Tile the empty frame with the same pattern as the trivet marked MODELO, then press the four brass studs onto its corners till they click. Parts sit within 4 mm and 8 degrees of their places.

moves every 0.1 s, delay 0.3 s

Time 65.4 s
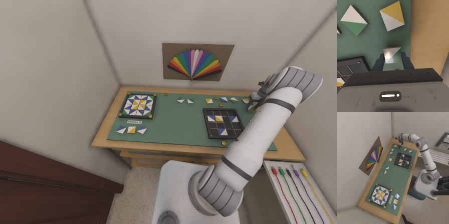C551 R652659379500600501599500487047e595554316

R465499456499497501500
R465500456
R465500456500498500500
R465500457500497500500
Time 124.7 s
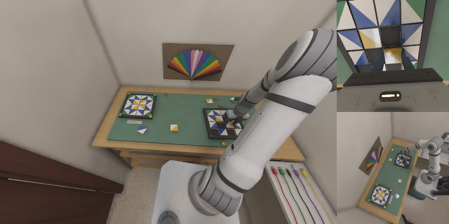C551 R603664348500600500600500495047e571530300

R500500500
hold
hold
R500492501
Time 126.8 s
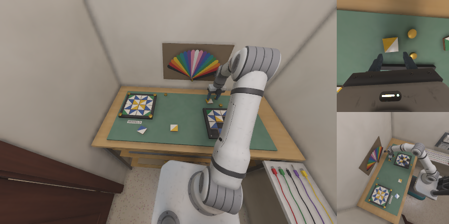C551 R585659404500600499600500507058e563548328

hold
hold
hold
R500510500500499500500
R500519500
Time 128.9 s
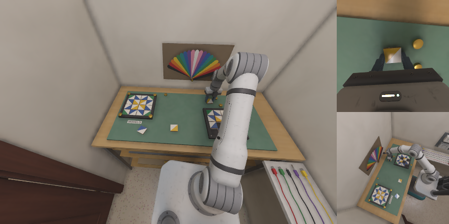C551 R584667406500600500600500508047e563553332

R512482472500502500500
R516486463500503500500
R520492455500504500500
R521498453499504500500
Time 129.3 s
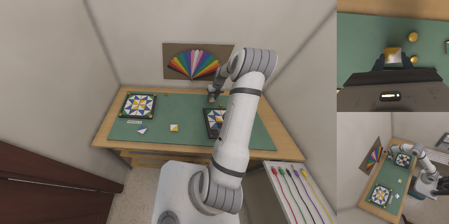C551 R586659402500600501600500507047e563548328

R521500452499504500500
R520500452499503500500
R519501454500503500500
R518503458500503500500
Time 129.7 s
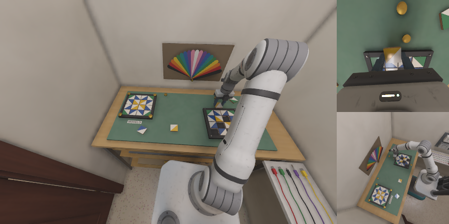C551 R595657381500600501600500501047e567537314

R514505468499503500500
R510507478
R505509488
R502508495
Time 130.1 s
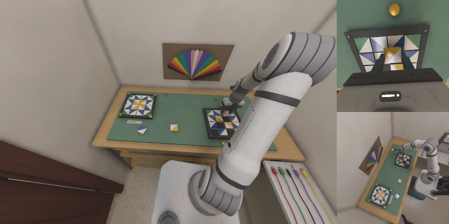C551 R602658364500600501600501497047e569532306

R500505499
hold
R500500500
hold
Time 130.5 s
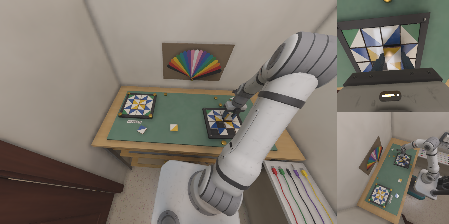C551 R603661361500600500600500496047e571533306

hold
R500502500
R500505500501501500500
R500507500
R500507500
R500505500
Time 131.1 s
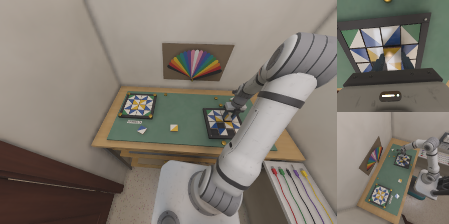C551 R603661361500600500600500496047e571533306

R500503500500500500511
hold
hold
hold
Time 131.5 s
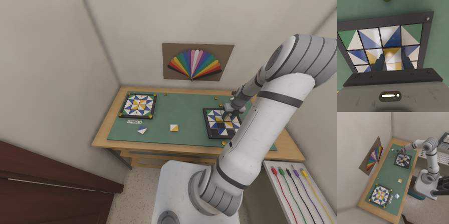C551 R603664361500600501600500495047e572534307

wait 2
R500492501
R502484504500499500500
R509480514500496500500
R517483526500492500500
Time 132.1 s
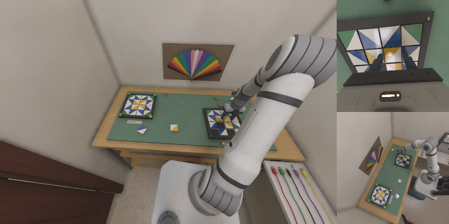C551 R603664361500600501600500495058e572534307

R525490538500488500500
R529496545500486500500
R531499548500486500500
R532500549500486500500
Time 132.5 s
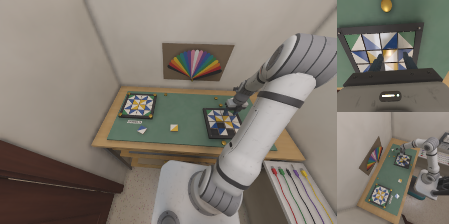C551 R608657368500600501600500503058e573536309

R532500548500485499500
R531501547500485499500
R528503544501487500500
R525506539501489500500
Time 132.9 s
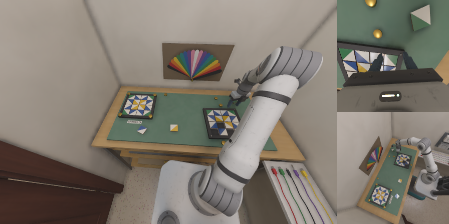C551 R620656385499600500598501521058e579545318

R518507528501491499500
R511507518501494499500
R505504508
hold
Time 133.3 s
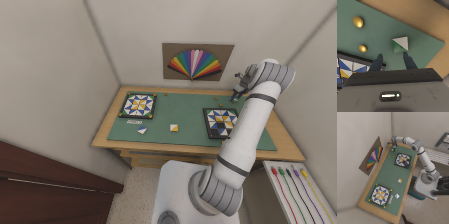C551 R632658404499600500591501541058e587565331

R500500500500500500500
hold
hold
R501509500
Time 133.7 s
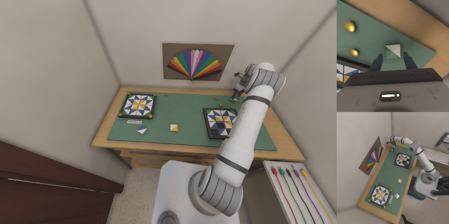C551 R635660408500600501590500544058e588568333

R501518500
R501520500
R500514500500500500460
R500506500500500500460
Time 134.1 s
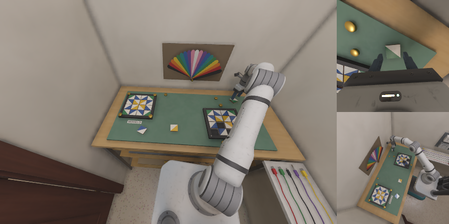C551 R635662408500600500590500544058e589570334

R500503500500500500460
R500501500500500500460
R500500500500500500460
R500500500500500500490
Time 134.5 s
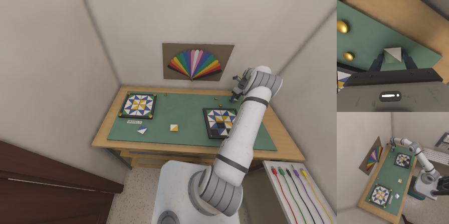C551 R635667408500600500590500544050e589572334

R500500500500500500490
R500500500500500500490
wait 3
R500492500
R499484498
R494478493500502500500
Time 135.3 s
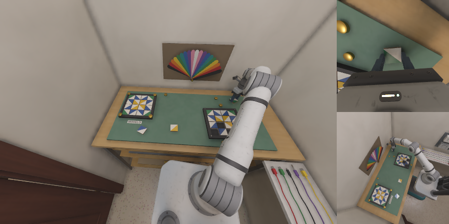C551 R635668408499600500590500544047e589572334

R488478485500503500500
R481482476500505500500
R475486468500506500500
R470492462500507500500
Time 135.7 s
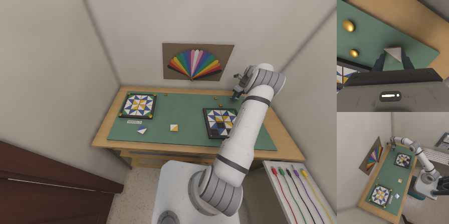C551 R633662406500600500590500543047e588568333

R468497459500508500500
R467500458499508500500
R467500459499508501500
R467499459499508501500
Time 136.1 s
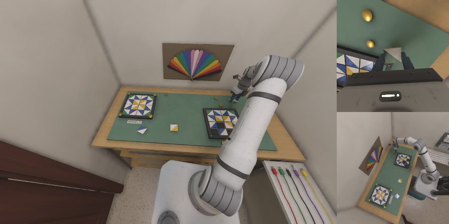C551 R621657391500600501594500533047e580549321

R467499458500508500500
R467499458500508500500
R467500458500508500500
R468500459499508500500
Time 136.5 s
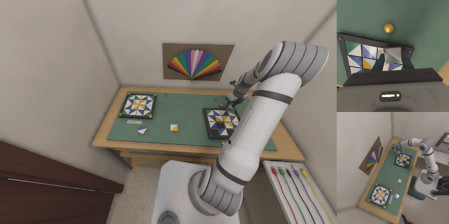C551 R609657376500600500597500523047e574540314

R467500459499508500500
R467499458500508501500
R468500458500508501500
R470501461500508500500
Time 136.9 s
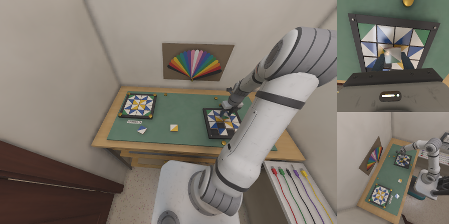C551 R593656357501600500599499510047e564528300

R472503466499507500500
R478505473499505500500
R485508481500504501500
R492509490
